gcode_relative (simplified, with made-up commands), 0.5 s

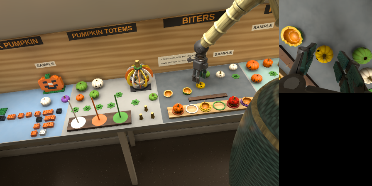R 742 -360 67, 0 0 -100, 13 -99 0, 56. Base. Camera -64 557 1054, 65 -37 -67, -58 -81 -12

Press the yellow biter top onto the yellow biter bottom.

G91 G1 X1.8 Y-0.1 Z-12.9
